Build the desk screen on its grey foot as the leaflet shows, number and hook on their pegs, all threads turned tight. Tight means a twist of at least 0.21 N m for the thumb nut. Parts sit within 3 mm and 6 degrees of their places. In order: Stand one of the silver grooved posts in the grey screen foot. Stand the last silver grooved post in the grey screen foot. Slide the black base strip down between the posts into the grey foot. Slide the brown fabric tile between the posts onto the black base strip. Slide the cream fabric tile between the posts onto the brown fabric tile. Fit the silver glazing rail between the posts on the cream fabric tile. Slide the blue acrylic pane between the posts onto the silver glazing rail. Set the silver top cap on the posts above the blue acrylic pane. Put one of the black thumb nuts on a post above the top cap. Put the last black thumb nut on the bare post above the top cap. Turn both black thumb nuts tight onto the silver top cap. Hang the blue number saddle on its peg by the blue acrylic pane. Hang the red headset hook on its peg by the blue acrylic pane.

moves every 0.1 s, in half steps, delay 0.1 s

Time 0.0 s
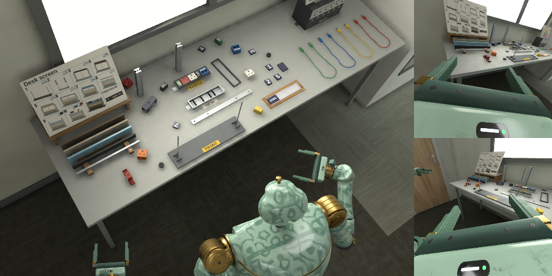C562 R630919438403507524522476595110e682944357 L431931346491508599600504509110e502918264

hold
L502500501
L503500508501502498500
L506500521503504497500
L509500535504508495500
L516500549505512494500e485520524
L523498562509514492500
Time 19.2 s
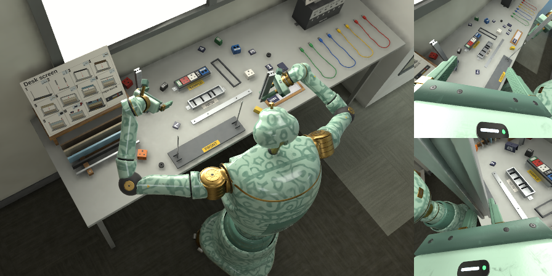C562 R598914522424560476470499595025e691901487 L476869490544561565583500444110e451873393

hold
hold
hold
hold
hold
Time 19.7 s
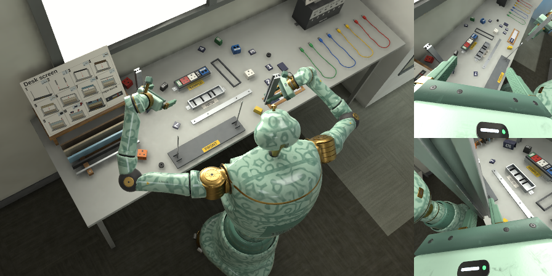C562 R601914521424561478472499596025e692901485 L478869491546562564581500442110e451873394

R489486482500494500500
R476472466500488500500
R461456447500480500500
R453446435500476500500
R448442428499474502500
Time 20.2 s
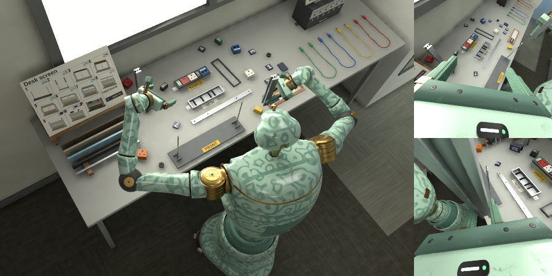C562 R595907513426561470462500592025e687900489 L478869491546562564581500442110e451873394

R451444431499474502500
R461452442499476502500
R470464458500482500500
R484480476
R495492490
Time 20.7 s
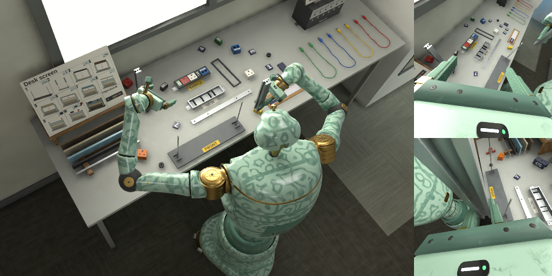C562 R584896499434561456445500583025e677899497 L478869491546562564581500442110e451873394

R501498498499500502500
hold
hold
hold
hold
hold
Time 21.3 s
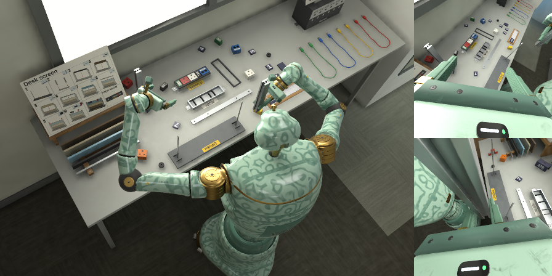C562 R584896498434560456445500583025e677899497 L478869491546562564581500442110e451873394

hold
R500498497
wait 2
R501498498
hold
R499498502
R487500512
R472502526
R457504537503500500500
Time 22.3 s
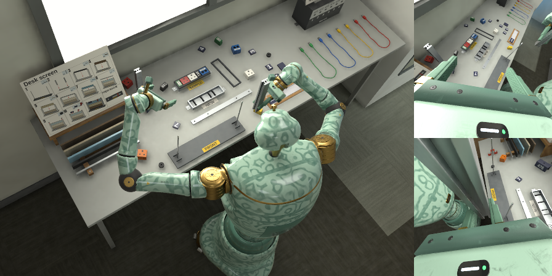C562 R582896500434560455444500583025e674899498 L478869491546562564581500442110e451873394

R451504545
R449504546
R453506541502502501500
R467512529
R481516515
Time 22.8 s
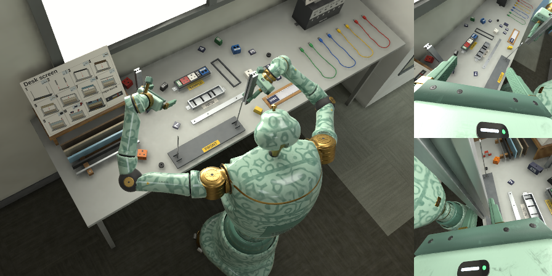C562 R570898511434560456444500583025e662897503 L478869491546562564581500442110e451873394

R495516506
R500514500
R501508498
hold
hold
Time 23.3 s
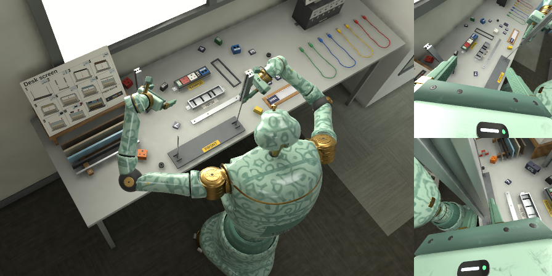C562 R568901512433561457445499583025e662898503 L478869491546562564581500442110e451873394

R501508498
R500520500
R500536500
R501550498e503528487
R501570498e506538481
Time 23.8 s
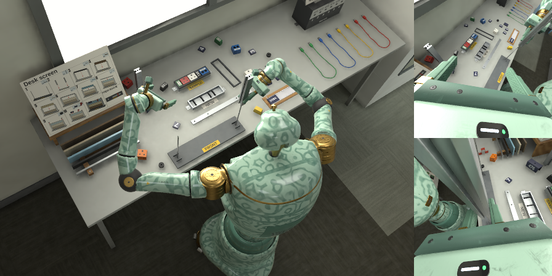C562 R568908512433560456445499583025e663902501 L478869491546562564581500442110e451873394

R501586498
R501594498
R501594498
R498594499
R498596499
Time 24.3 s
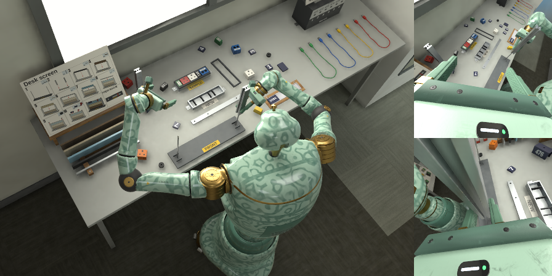C562 R568933512433560456445499583025e663911496 L478869491546562564581500442110e451873394

R500594497
R500592497
R500576497
R500558497
R498532499
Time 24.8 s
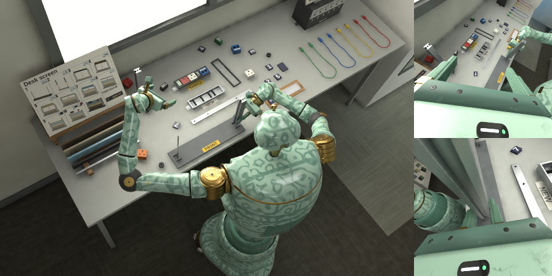C562 R568954512433561457445499583025e662918491 L478869491546562564581500442110e451873394

hold
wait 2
R500498497
R500504497
R498508499
R498510499
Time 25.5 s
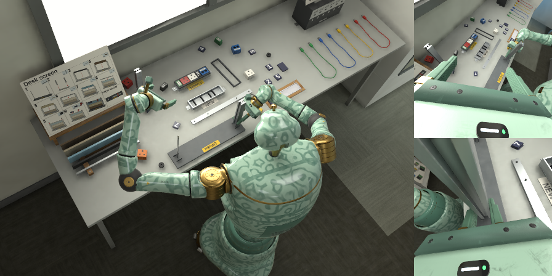C562 R568957512433561457445499584025e661919491 L478869491546562564581500442110e451873394

R498510499
R500510497
R500510497
R498510499
R498512499
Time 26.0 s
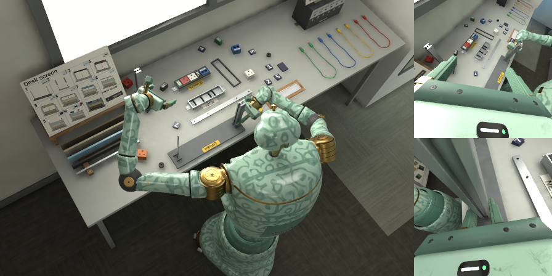C562 R568960512433561457445499584025e660920490 L478869491546562564581500442110e451873394

R501514498e495512490
R500500500e500500500
hold
hold
hold
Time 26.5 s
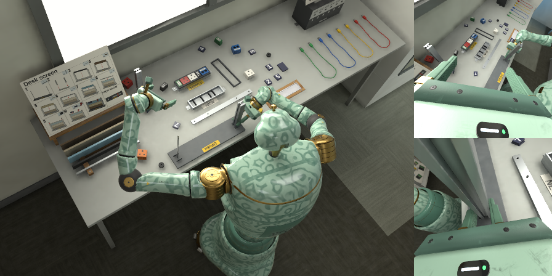C562 R568959513433561457445499583025e660920491 L478869491546562564581500442110e451873394

hold
hold
R501500498500500500530
hold
hold
hold
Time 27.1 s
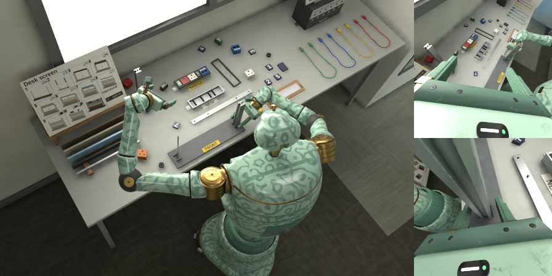C562 R568960512434561457445499583055e660920490 L478869491546561564581500442110e451873394

R503498500
R516490509
R534480522
R558470534502504501500
R579466540500510500500
R593466536500520500500
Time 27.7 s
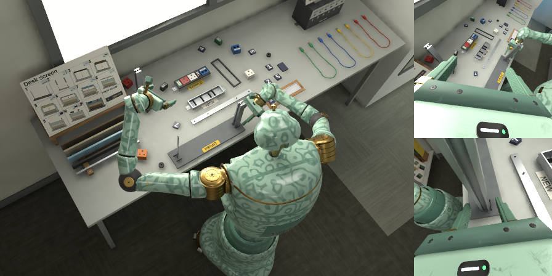C562 R577955518432561459447499585055e669915491 L478869491546561564581500442110e451873394

R601470530499530502500
R604470524499534502500
R605472523499536502500
R604472524497536500500
R599474523497534500500
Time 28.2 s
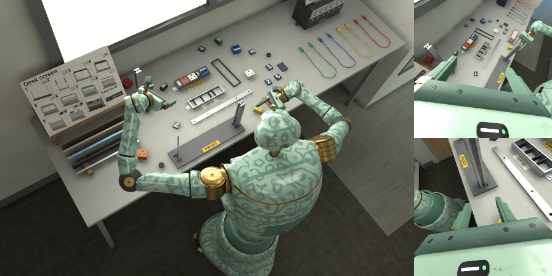C562 R604947525423560479472499596055e693908479 L478869491546561564581500442110e451873394

R584478520500528500500
R562484514500520500500
R536490507500512500500
hold
hold
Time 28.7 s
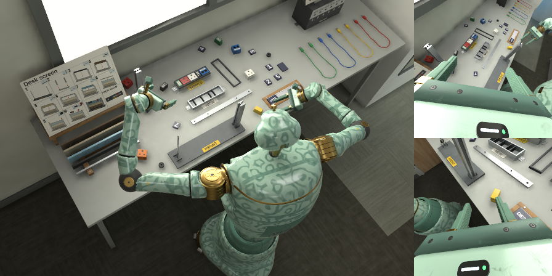C562 R620943529421561494491499600055e703901472 L478869491546561564581500442110e451873394

hold
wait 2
B502501503
B504503509
B508505516
B511507523
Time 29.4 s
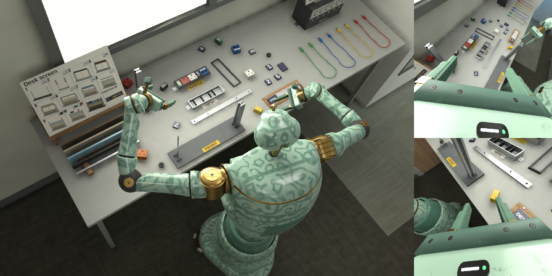C562 R617943530421560492490499599055e700901476 L476869490544562565582500443110e450873392

B515509530
B518512537
B520514542
B523516548
B525517552
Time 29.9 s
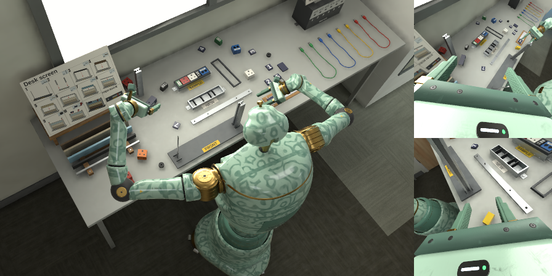C562 R591943538422560482477499597055e678901496 L456869480536562570589500454110e442873378

B526518555
B528519558
B528519559
B529520560
B528519558
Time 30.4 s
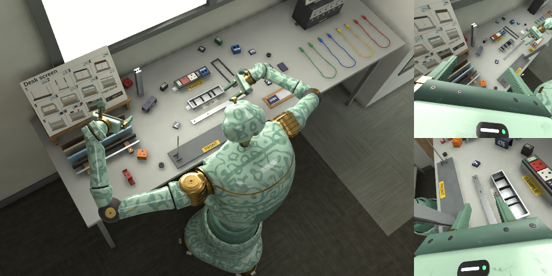C562 R547943544428560467458499591055e640901521 L426869460521562576596500473110e433873357

B528519558
B527519557
B525517553
B524516549
B522514544
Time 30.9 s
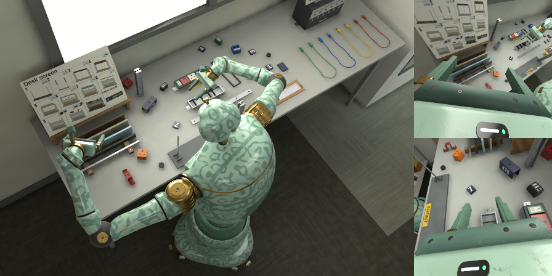C562 R503943540436561453440499580055e600901537 L402869434505561579600500493110e430873335

B519513539
B516511533
B512508526
B509506519
B506504512
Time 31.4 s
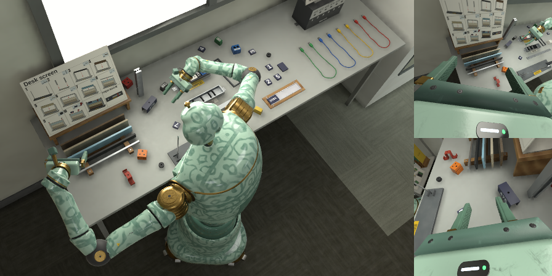C562 R477943534442561445431499572055e576901542 L390869416496561579600500505110e430873323

hold
hold
hold
hold
hold
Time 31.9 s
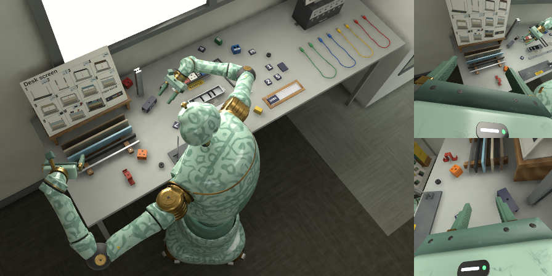C562 R475943533443560445430499571055e574901542 L389869414494561579600500507110e430873322

R490504515500502500500
R480512533500506500500
R467518550500510500500
R458522564500512500500
R451526574501514498500
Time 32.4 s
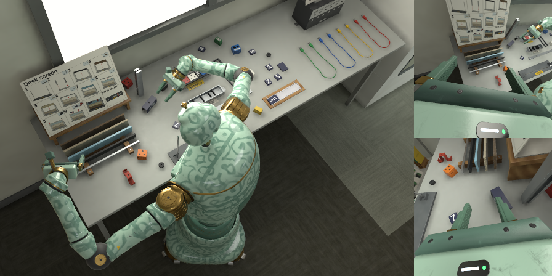C562 R469945541440560447434499575055e567905542 L389869414494562579600500507110e430873322

R450528579501514498500
R451528577501514498500
R454526574501514498500
R462520559501512498500
R472514542503510500500
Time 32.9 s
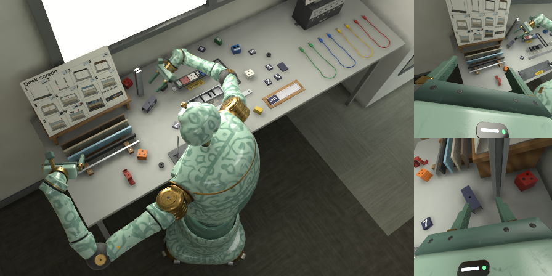C562 R457952561435561454443501582055e548908542 L389869414494562579600500507110e430873322

R485508524
hold
R502498501500502500500
hold
hold
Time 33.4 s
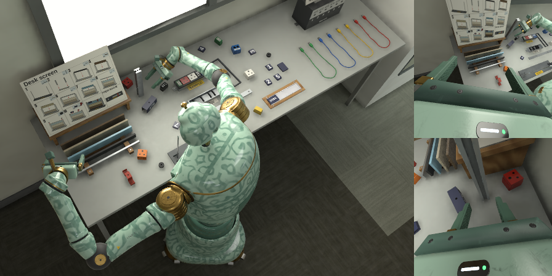C562 R455954565433561457446500584055e545908541 L389869414494562579600500507110e430873322

R500500500
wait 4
R500498500
R499498502
hold
hold
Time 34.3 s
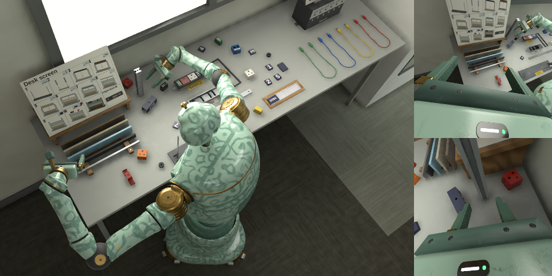C562 R454954565433561457446500584055e544907541 L389869414495561579600500507110e430873322

R501500498
hold
R490502494
R471504485
R457510476502500501500
R451518471
R453522469
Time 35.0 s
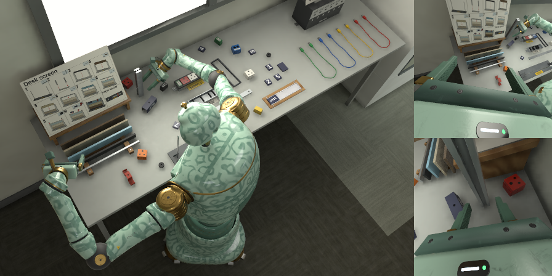C562 R447956561433561457446499584055e539909539 L389869414494562579600500507110e430873322

R457520470
R469514478
R485508490
hold
hold
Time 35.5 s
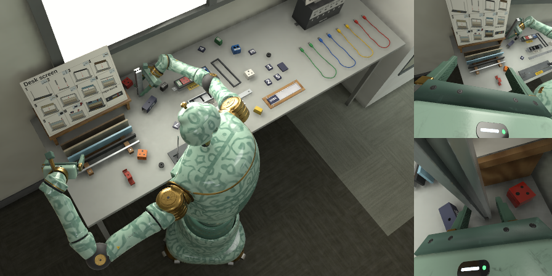C562 R440960556433561457446499584055e533911537 L389869414494562579600500507110e430873322

R501498498
hold
hold
R500498500500500500460
R500498500500500500460
R500498500500500500460
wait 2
R501500498500500500460
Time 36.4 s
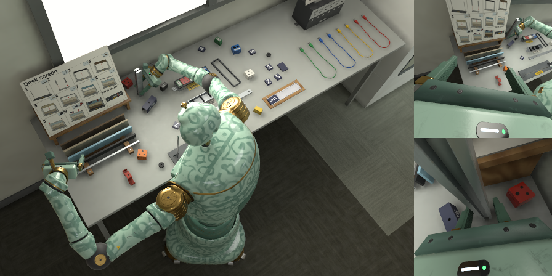C562 R440960556433561457446499584025e533911537 L389869414495561579600500507110e430873322

R501500498500500500490
R501500498500500500490
R501488498500500500490
R501468498
R509444487499498502500
R522430463499496502500
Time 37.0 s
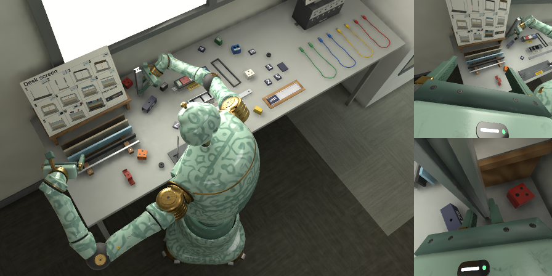C562 R440956556433561457446499584025e536910539 L389869414495562579600500507110e430873322

R533428441499492502500
R537430427499490502500
R541432419499488502500
R541432419500488500500e555486510
R543432421498488499500
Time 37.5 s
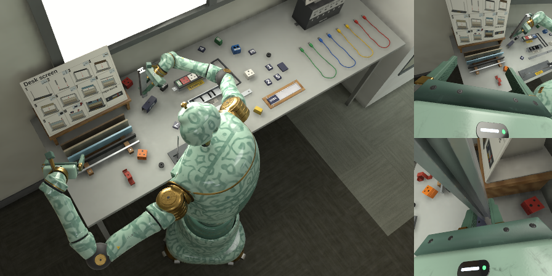C562 R448938539436561453440499580025e554906543 L389869414495561579600500507110e430873322

R543432421497488500500
R541432419497488500500
R541432419497488500500
R541432422499488502500
R540434424499488502500
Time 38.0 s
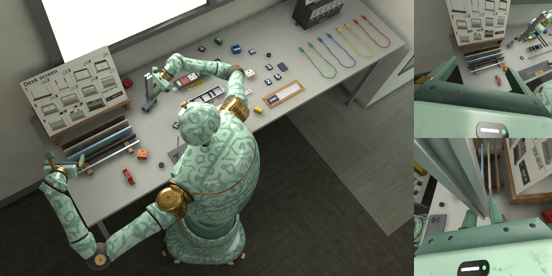C562 R459921518441561447433499574025e563900545 L389869414495561579600500507110e429873322

R535442432498488499500
R529452446498490499500
R519468463
hold
R503496497
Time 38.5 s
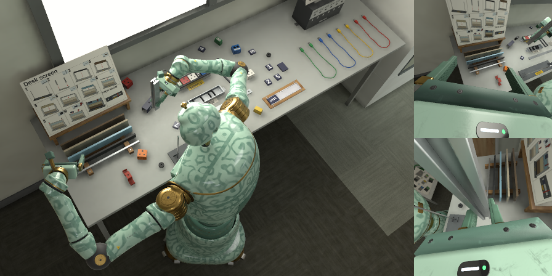C562 R466910504445561443428500569025e565897546 L389869414495561579600500507110e429873322

hold
hold
B499501497
B495502489
B489504476
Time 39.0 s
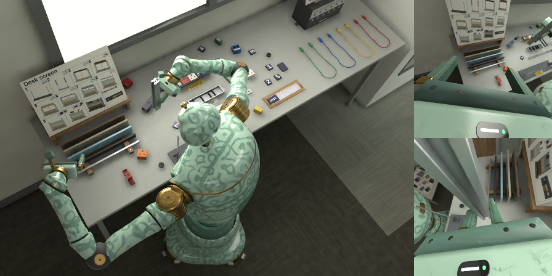C562 R467910505444561443429500570025e567897545 L389869415496562579600500506110e429873322

B483506463
R504496498 B477509451
B473511441
B470513432
B467514426
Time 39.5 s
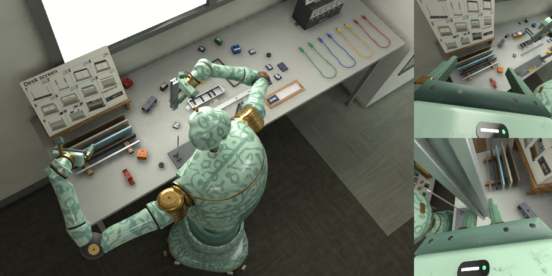C562 R494910506435561454443500582025e599897527 L400869432510562578599500487110e422873334

B465515422
B464516419
B465516422
B465515423
B468513429
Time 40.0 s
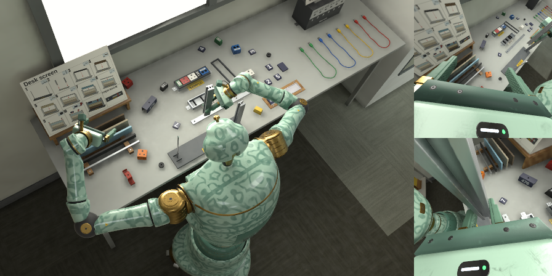C562 R532910498425561475468500595025e639897489 L422869454532562572592500460110e415873353

B471512437
B476510447
B481508458
B486505470
B492503484
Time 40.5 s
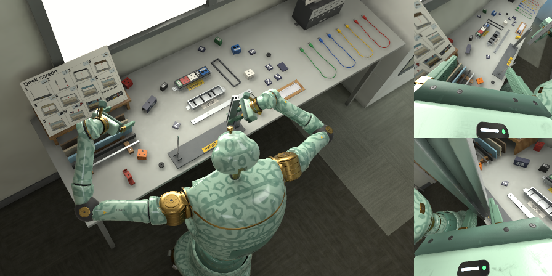C562 R555910487421561488485500599025e659897460 L439869463544562566583500444110e414873366

hold
hold
hold
hold
hold
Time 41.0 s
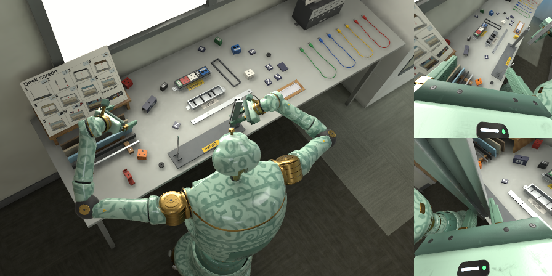C562 R556910487421561489486500599025e659897458 L439869464545562565582500443110e414873366

R485494487500496500500
R468488472500490500500
R447482457500486500500
R435478446500484500500
R428476440502480501500
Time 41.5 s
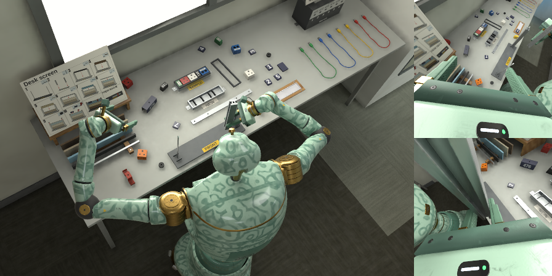C562 R546907479423561482477500597025e651900464 L439869464544562565583500443110e414873366

R426474436502478501500
R425472437500478500500
R425472437500480500500
R425474434499480502500
R425474434500480503500
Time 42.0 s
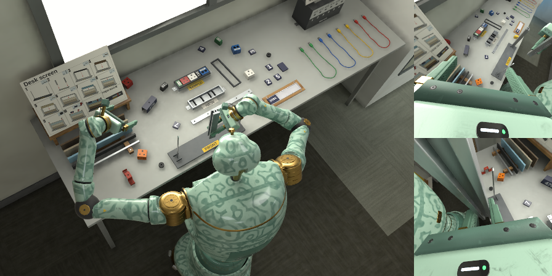C562 R526901463428561467459500591025e629902476 L439869464544562565583500443110e414873366

R429474438500480503500
R434476442500480500500
R444480454500484500500
R459484465499488502500
R479492482
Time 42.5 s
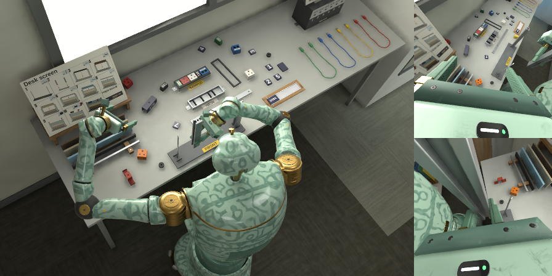C562 R510896449434561456445500584025e608899481 L439869464544562565582500443110e414873366

R494496495
hold
hold
R501498498
hold
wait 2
